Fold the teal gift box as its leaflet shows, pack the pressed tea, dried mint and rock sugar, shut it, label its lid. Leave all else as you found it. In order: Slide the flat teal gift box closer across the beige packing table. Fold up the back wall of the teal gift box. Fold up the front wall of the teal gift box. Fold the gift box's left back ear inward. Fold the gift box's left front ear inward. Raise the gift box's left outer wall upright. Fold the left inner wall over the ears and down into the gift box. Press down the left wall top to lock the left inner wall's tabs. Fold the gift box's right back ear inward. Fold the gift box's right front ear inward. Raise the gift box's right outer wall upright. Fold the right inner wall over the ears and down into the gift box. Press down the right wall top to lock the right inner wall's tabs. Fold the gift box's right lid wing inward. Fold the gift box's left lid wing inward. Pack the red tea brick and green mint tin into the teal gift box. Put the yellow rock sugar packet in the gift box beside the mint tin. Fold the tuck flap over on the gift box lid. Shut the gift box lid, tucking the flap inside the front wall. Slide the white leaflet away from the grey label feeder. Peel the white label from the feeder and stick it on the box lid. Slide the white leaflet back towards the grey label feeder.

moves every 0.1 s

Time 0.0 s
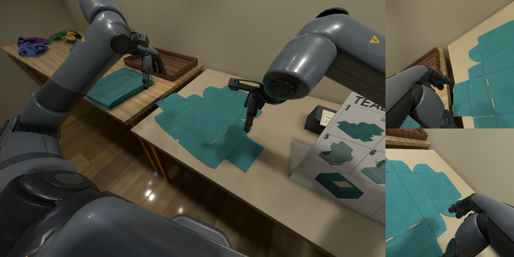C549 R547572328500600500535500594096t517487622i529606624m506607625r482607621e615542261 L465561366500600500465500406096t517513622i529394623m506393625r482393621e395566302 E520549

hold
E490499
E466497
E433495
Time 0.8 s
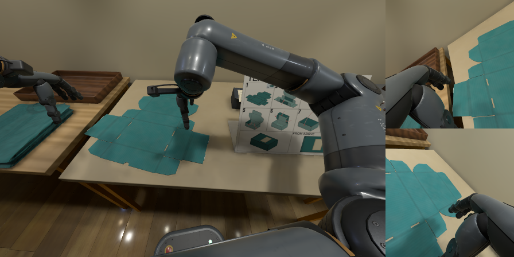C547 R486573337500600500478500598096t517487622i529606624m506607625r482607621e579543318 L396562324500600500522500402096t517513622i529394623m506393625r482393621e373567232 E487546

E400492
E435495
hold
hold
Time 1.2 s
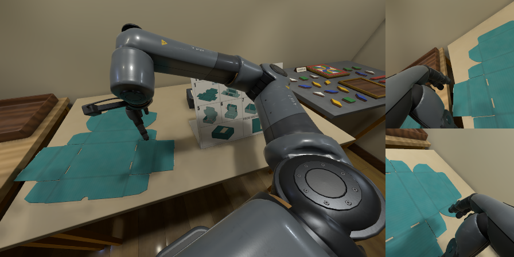C545 R456573328500600499452500588096t517487622i529606624m506607625r482607621e551543337 L374563291500600500549500413096t517513622i529394623m506393625r482393621e378568196 E470545

hold
hold
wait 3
R500497500 L500497500
R500492500e500492500 L500492500e500492500
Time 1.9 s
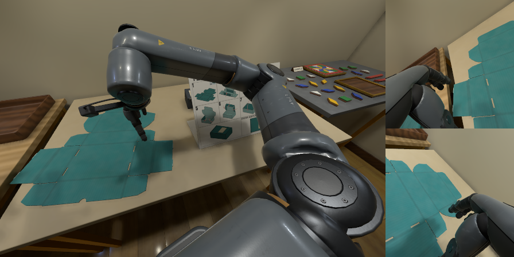C545 R456573328500600499451500587096t517487622i529606624m506607625r482607621e551543337 L373563290500600500549500413096t517513622i529394623m506393625r482393621e378568196 E470545

R500485500e500484500 L500485500e500484499
R500479500e500479500 L500478500e500479500
R501474499e500477500 L501474499e499477502
R500475500e500478500 L501476500e499478501
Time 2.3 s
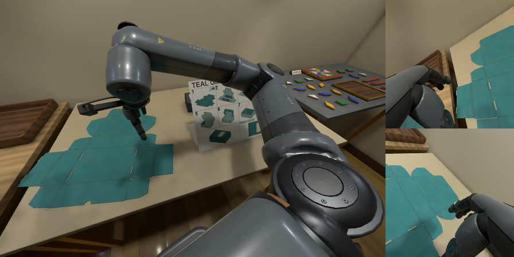C545 R456572328500600499451500587096t517487622i529606624m506607625r482607621e550542337 L373561290500600500549500413096t517513622i529394623m506393625r482393621e378567196 E470545

R500480500e500482500 L500481500e500481500
R500482500e500482500 L499481500e500482500
R500482500e500482500 L500481500e500482500
R500482500e500482500 L501482500e500482500
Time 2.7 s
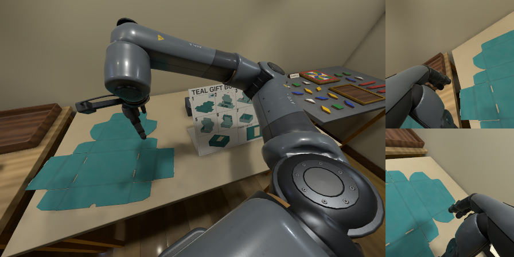C545 R456571328500600499451500587096t517487622i529606624m506607625r482607621e550541337 L373561290501600500549500413096t517513622i529394623m506393625r482393621e378565196 E470545

R500483500e500482500 L501483500e500483500
R500483500e500483500 L500483500e500483500
R500483500e500483500 L499483500e500483500
R500483500e500483500 L500483500e500483500
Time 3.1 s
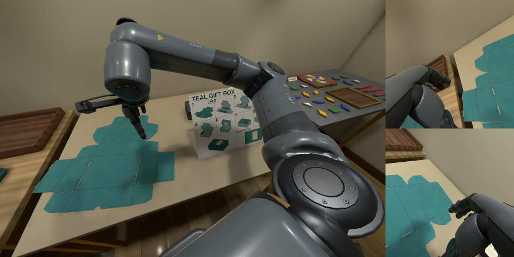C545 R456571328500600499451500587096t517487622i529606624m506607625r482607621e550542337 L373561290500600500549500413096t517513622i529394623m506393625r482393621e378566196 E470545

R501483500e500483500 L500483500e500483500
R501482500e500483500 L500483500e500483500
R500484500e500483500 L500484500e501483499
R500484500e500482500 L500484500e501482498
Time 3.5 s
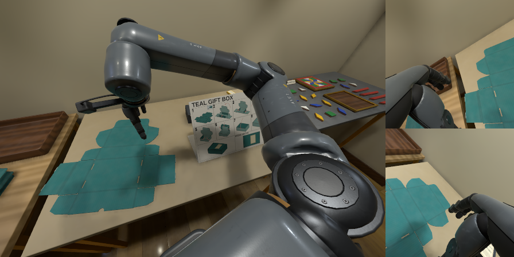C545 R456572328500600499451500587096t517487622i529606624m506607625r482607621e550542337 L373561290500600500549500413096t517513622i529394623m506393625r482393621e378567196 E470545

R500487500e501483500 L500487500e501484498
R500493500 L501493499
hold
hold
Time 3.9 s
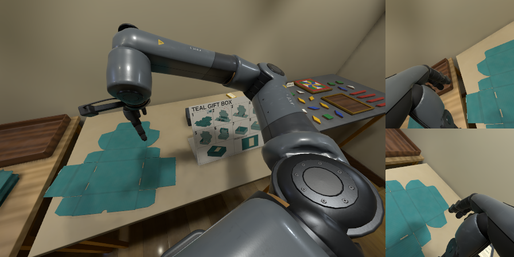C545 R456573328500600499451500587096t517487622i529606624m506607625r482607621e551543337 L373563290500600500549500413096t517513622i529394623m506393625r482393621e378568195 E470545

R500499500
L500499500
L500499500
R506498506502505500500
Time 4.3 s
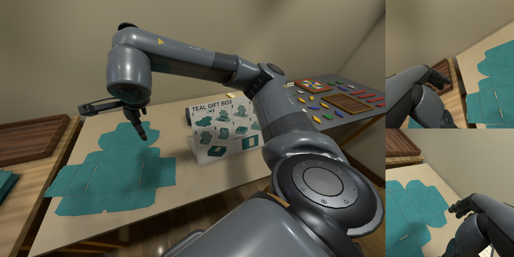C545 R456573328500600499451500587096t517487622i529606624m506607625r482607621e551543337 L373562290500600500549500413096t517513622i529394623m506393625r482393621e378567195 E470545

R513496514504512500500
R517495519505516500500
R518495520506517500500
R518495520506517499500e505489498
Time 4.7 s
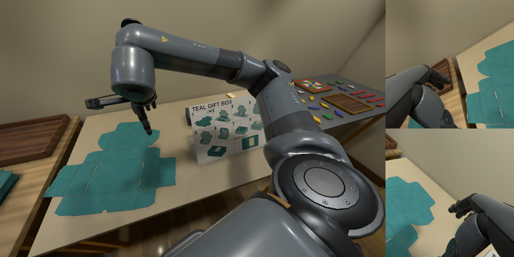C545 R462571335500600506470494595096t517487622i529606624m506607625r482607621e553540336 L373562290500600500549500413096t517513622i529394623m506393625r482393621e378567195 E470545

R517495520506517499500e505483497
R517495520505517499500e505481496
R518495520505517499500e504480495
R518495520506517499500e503481495
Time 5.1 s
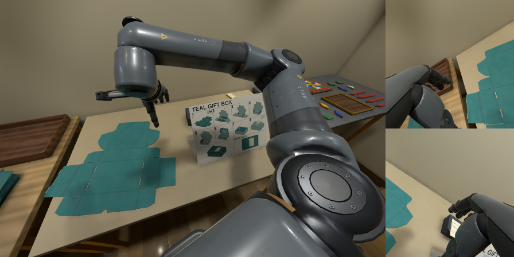C545 R470570344504599513495487599096t517487622i529606623m506607625r482607621e556533335 L373563290500600500549500413096t517513622i529394623m506393625r482393621e378568195 E470545

R518495520506517500500e503483495
R517496520506516500500e503487496
R517495520506516499500e501486496
R517495520506517499500e499486496
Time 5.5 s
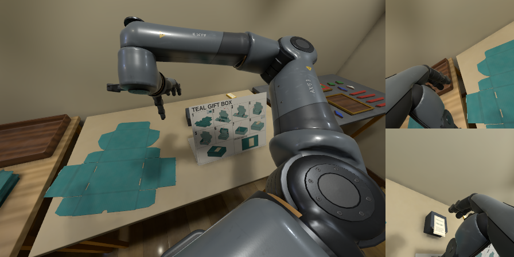C545 R478568353509597520519478596096t517487622i529606623m506607625r482607621e557527333 L373563290500600500549500413096t517513622i529394623m506393625r482393621e378568195 E470545

R517495520506517500500e499486495
R518496520505517499500e498488496
R518495520505517499500e497487496
R517495521506517499500e495484495
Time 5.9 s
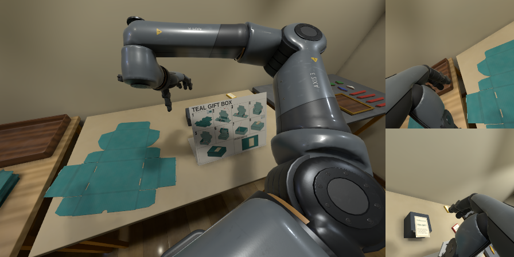C545 R485566361515596524540472587096t517487622i529606623m506607625r482607621e556521331 L373563290500600500549500413096t517513622i529394623m506393625r482393621e378568195 E470545

R516496520506516500500e494483493
R512497514504511500500e496487494
R505498506502505500500
hold
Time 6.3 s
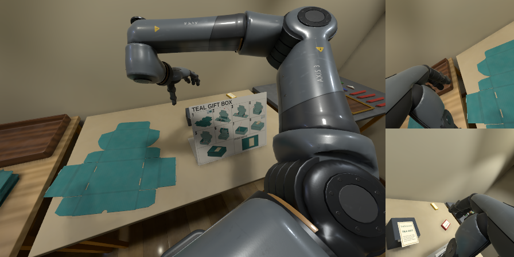C545 R490564368520594527556466575096t517487622i529606623m506607625r482607621e554516329 L373563290500600500549500413096t517513622i529394623m506393625r482393621e378567195 E470545

hold
hold
B500500497
B500500491
B500500482
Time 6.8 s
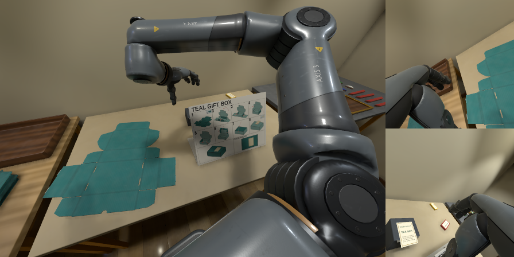C545 R490564368520594528556466575096t517487622i529606623m506607625r482607621e555516329 L373563290500600500549500413096t517513622i529394623m506393625r482393621e378567196 E470545

B500500472
R503500501 B500500464
L502500502 B501500456
B501500450
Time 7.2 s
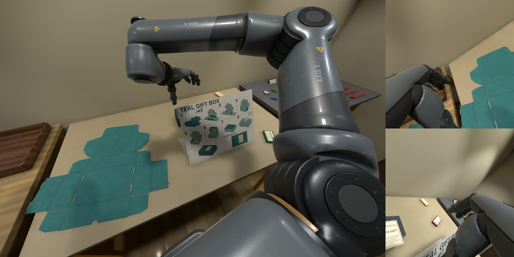C545 R491564368520594528556466575096t517487622i529606623m506607625r482607621e555516329 L373563290501600500549500413096t517513622i529394623m506393625r482393621e378567196 E470545

B500500444
B500500438
B501500432
R502500500 L501499500 B501500426
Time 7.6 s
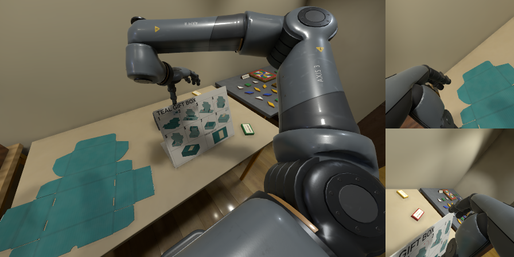C545 R491564368520594528556466575096t517487622i529606623m506607625r482607621e555516329 L373563290501600500549500413096t517513622i529394623m506393625r482393621e378567196 E470545

B500500422
R501500500 B500500418
L501499500 B501500417
R501499499 B501500415
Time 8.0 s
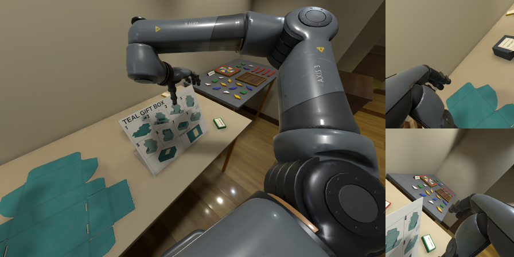C545 R491564368520594528556466575096t517487622i529606623m506607625r482607621e555516329 L373563291501600500549500413096t517513622i529394623m506393625r482393621e378567196 E470545

B501500415
B501500415
B501500416
B500500419
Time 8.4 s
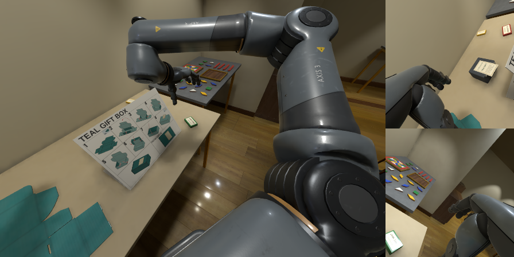C545 R491564368520594528556466575096t517487622i529606623m506607625r482607621e555516329 L373563291501600500549500413096t517513622i529394623m506393625r482393621e378567196 E470545

B500500422
B501500425
B501500430
B500500436
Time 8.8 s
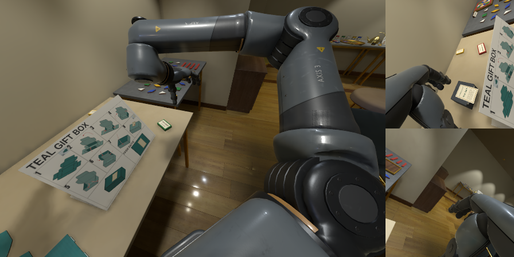C545 R491564368520594528556466575096t517487622i529606623m506607625r482607621e555516329 L373563291500600500549500413096t517513622i529394623m506393625r482393621e378567196 E470545

R499500500 L500500499 B500500443
B501500449
B501500456
B500500464
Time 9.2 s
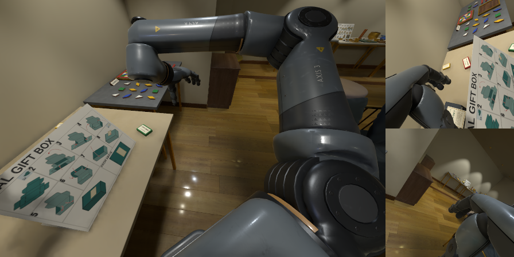C545 R491564368520594528556466575096t517487622i529606623m506607625r482607621e555516329 L373563290500600500549500413096t517513622i529394623m506393625r482393621e378567196 E470545

R499500500 L499500499 B500500472
B500500481
R499499499 B500500489
R498499499 L499500499 B498500496
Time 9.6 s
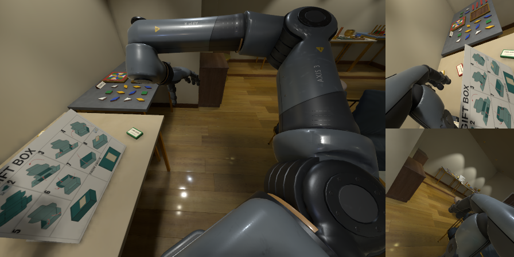C545 R491564368520594528556466575096t517487622i529606623m506607625r482607621e554516329 L373562290500600500549500413096t517513622i529394623m506393625r482393621e378567195 E470545

B490500497
B478500493
B465500487
B453501481
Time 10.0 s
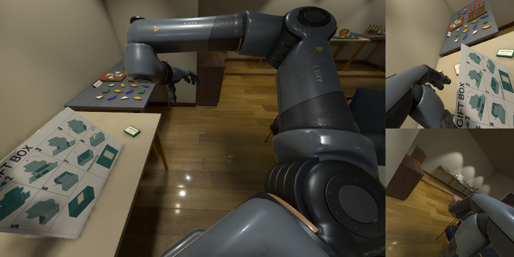C545 R491565368520594527556466575096t517487622i529606623m506607625r482607621e555516328 L373563290501600500549499413096t517513622i529394623m506393625r482393621e379567194 E470545

R504498496 B444501478
B439501477
L501500499 B437501478
R499500500 B437501477
